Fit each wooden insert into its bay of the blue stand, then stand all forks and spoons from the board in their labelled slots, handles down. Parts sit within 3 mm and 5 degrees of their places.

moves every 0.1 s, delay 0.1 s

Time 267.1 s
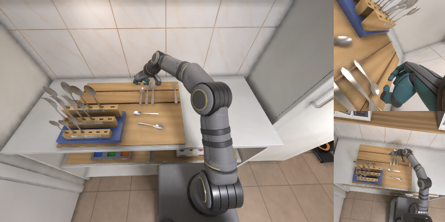C553 R467630396497596527400497499006t515526591i515553592m506537562e530571316 E498553

R534540522479498499500
R522537512484499499500
R512532505
R506522501
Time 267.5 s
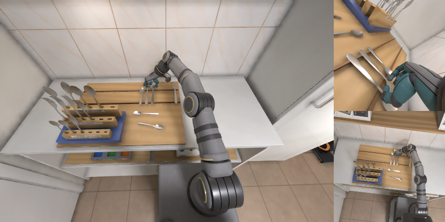C553 R477642402498600505400498497006t515526591i515553592m506537562e528593328 E498553

R503513500
hold
hold
hold
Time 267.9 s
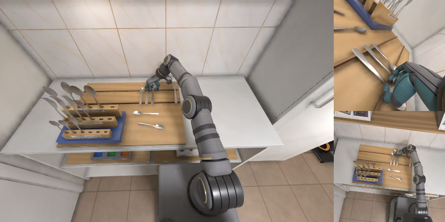C553 R478647402498600503400498498006t515526591i515553592m506537562e527598330 E498553

R500499500
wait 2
Rt500501500i500499500
R500502499t500505500i500495500
R500505497
R501505497500499500500i501495500
Rt500497500i501494500
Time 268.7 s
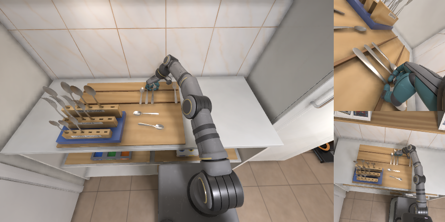C553 R478648402498600503400498498002t515529591i515550592m506537562e528598330 E498553

R501501499t500498499i500499499
Rt500502498i500498498m500500499
Rt501504498m500500497
Rt501504499i501498499
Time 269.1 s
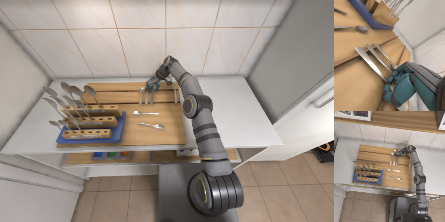C553 R478649401498600503400498497001t514528590i515547591m506537562e528597329 E498553

Ri500498499m500500497
Rm500500497
hold
Rm500500497
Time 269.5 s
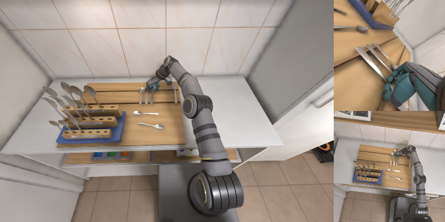C553 R478649401498600503400498497000t515530590i515547591m506537558e528597329 E498553

hold
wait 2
R500500499
hold
hold
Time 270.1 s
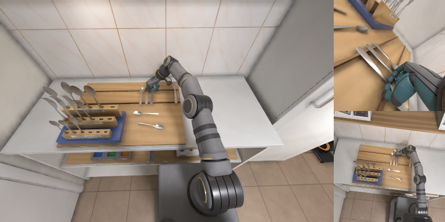C553 R478649401498600503400498497000t515530590i515547591m506537555e528597329 E498553

hold
hold
R500499500
R500498500
hold
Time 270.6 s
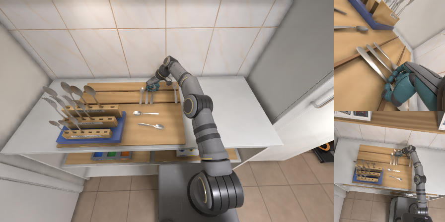C553 R477648401498600503400498497000t515530590i515547591m506537555e528597329 E498553

R501497500
R501494500
R501491500i500497499
R499485500503500501500
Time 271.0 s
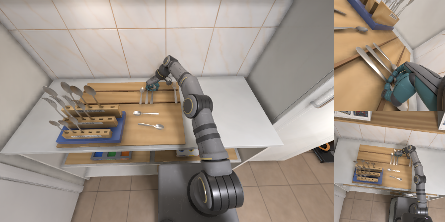C553 R478648401498600503400498497000t515530590i516547591m506537555e528597329 E498553

R497480500506500502500
R491476500512500504500t500503499
R484474500517499507500
R478474497521499508500
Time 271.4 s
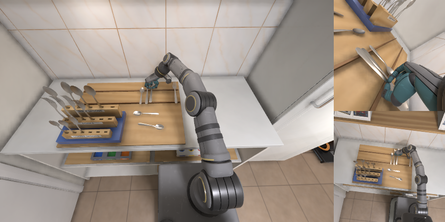C553 R476642402496599510400496497000t515530590i515547591m506537555e529592328 E498553

R475474493524498508500
R475473487525498507500
R476473482525498506500
R477472476525498504500
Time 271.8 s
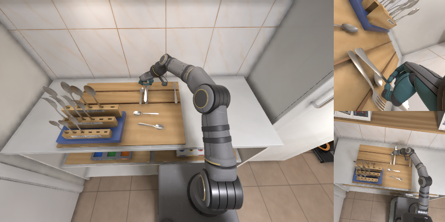C553 R468634400487593534401489493000t515531590i515547592m506537555e534579322 E498553

R478471472526498503500
R480469467526497502500
R481468463526497501500
R482467459526497501500
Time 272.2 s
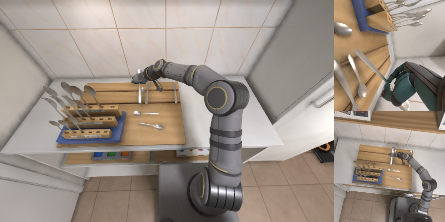C553 R461624393483580557402488487000t515531590i515547592m506537555e539567313 E498553

R482467456526497500500
R483465454526497500500
R482464452526497499500
R481462450526497500500
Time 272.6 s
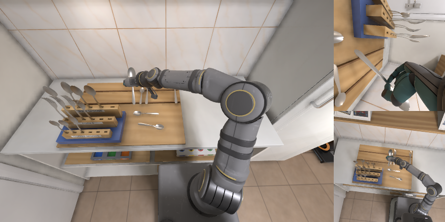C553 R455614380481561577402492482000t515531590i515547592m506537555e545560304 E498553

R478461448526496500500
R475460447526496501500e506489476
R472461447526496502500
R469464450525495504500
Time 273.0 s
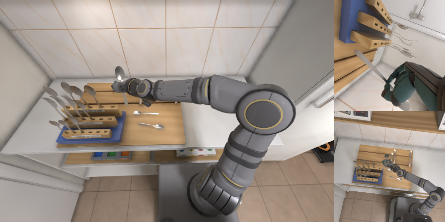C553 R448601365478538590403498477000t515531590i515547592m506537555e549556295 E498553

R467468454524495505500
R469480465523495506500
R474492477520495506500
R483505489514496505500
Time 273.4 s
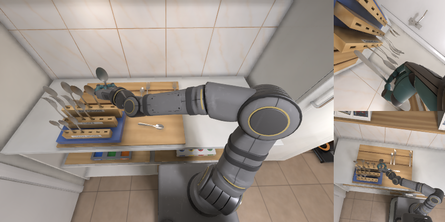C553 R438591352472513595404500472000t515531590i515547592m506537555e547554292 E498553

R491513498
R497513501
hold
hold
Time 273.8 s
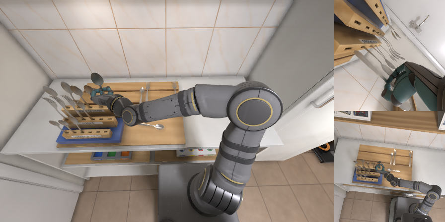C553 R435594350469503595405499469000t515531590i515547592m506537555e544556298 E498553

R501501501
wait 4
R501499501
hold
R502499501
R502499501e502501502
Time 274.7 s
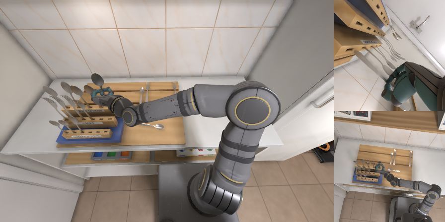C553 R435595351469503595405499469000t515531590i515547592m506537555e544557299 E498553

Re502501502
R501499501
hold
hold
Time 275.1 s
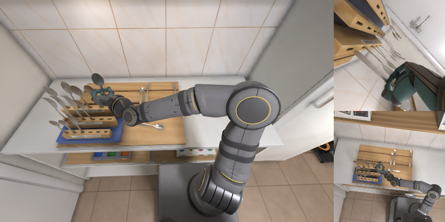C553 R435594351469503595405499469000t515531590i515547592m506537555e544557299 E498553

R500500501500506499500
R500500501500512498500
R500500500501518498500
R500500500501519498500
R501502500500515498500
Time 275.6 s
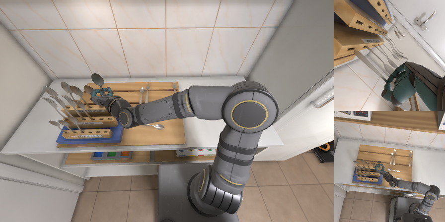C553 R435595351478503597403501478000t515531590i515547592m506537555e539555295 E498553

R502504500500509499500
R502506500
R502507500
R501506500
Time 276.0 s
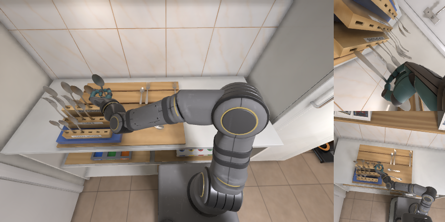C553 R435596351490503599400502490000t515531590i515547592m506537555e534554293 E498553

hold
hold
hold
R501499501
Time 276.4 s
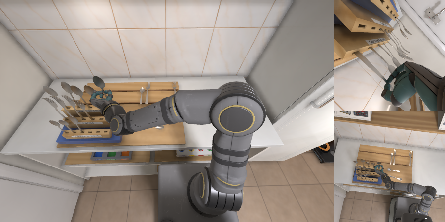C553 R435597351491503600400502491000t515531590i515547592m506537555e534554294 E498553

hold
R501501501
R501510501e499506512
R501521501501500500500e496511521
R501527501502500500500e494514525
R501527500
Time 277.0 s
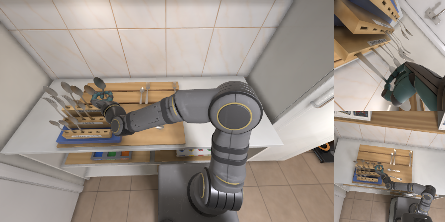C553 R435600351491503600400502491000t515531590i515547592m506537555e533556297 E498553

R501521499502500500500
R501515500
R501508500500500500500
R501504500498500500500
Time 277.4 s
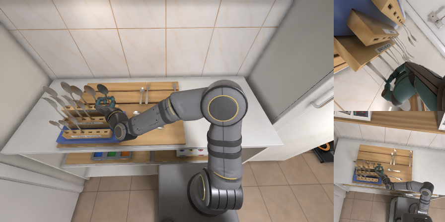C553 R435607351491501600400503491000t515531590i515547592m506537555e531559303 E498553

R501501500
Rt502502499i501496498
hold
hold
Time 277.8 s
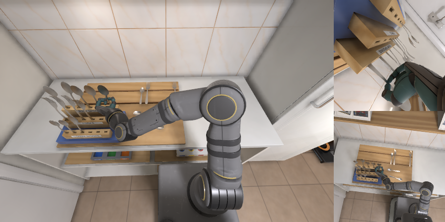C553 R435608351491502600400503491000t514531590i515547592m506537555e531560303 E498553

hold
R501500501
hold
hold
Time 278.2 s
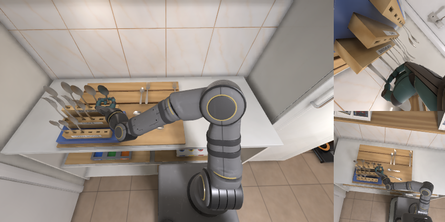C553 R435608351491502600400503491000t515530590i516547592m506537555e531559303 E498553

hold
Rt500501500i500498499
Rt500501500i500499500
Rt500499500i500501500
Rt500498500i500502500
Rt500497500i500503500
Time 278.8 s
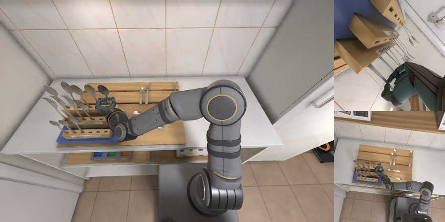C553 R435608351491502600400503491000t515530590i516547592m506537555e531559303 E498553

Rt500496500i499505500m500500501
Ri499505500m500500504
Rm500500505
Rm500500505
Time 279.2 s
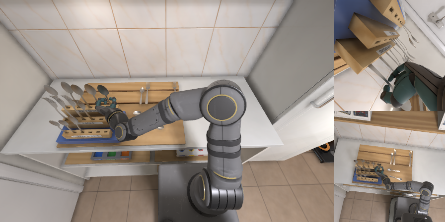C553 R435608351491502600400503491006t515526590i515552592m506537558e531559303 E498553

R501499500
hold
Rm500500501
hold
hold
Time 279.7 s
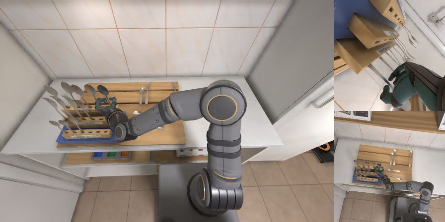C553 R435608351491502600400503491007t515526590i515554592m506537562e531559303 E498553

hold
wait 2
R501500498
R501500494
R501500486
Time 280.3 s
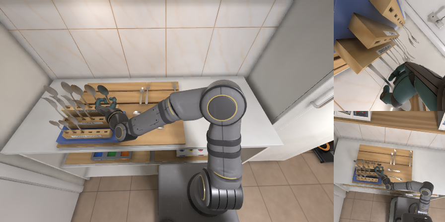C553 R436608351491502600400503491007t515525590i515554592m506537562e531559303 E498553

R503501481499500500500
R511506483495499498500
R521513491489499497500e516489483
R532519506484498495500e526488482
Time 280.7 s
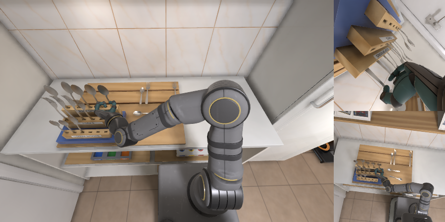C553 R437609346490505599401503490007t515525590i515554592m506537562e531558300 E498553

R539524519479498495500e533491485
R544526531477498495500e537496491
R546527538475498495500e538501499
R547526544475499496500e538506505
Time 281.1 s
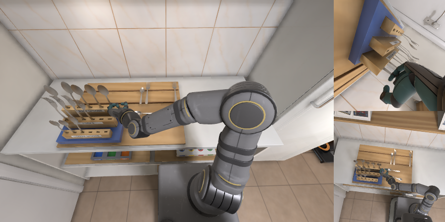C553 R448617351489526596401506487007t515525590i515554592m506537562e540555296 E498553

R547524547475500497500e534509509
R547522549475501498500e528510509
R548521551474501498500
R549520552474502498500
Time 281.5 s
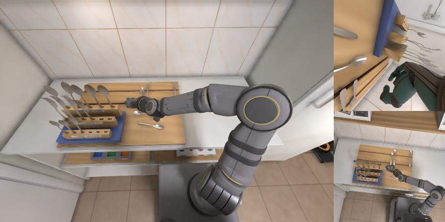C553 R464619361491550586401506486007t515525590i515554592m506537562e552551294 E498553

R549519552474502499500
R550517550475503499500
R551515549475504499500
R552513546475504498500
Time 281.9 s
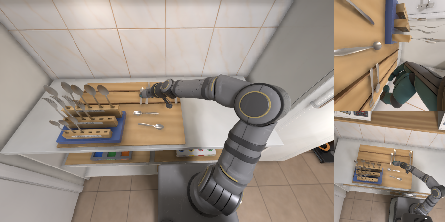C553 R477632380493572569401503486007t515525590i515554592m506537562e552560301 E498553

R552512543475505498500
R552511539475505498500
R551511534475505498500
R550510528475505497500
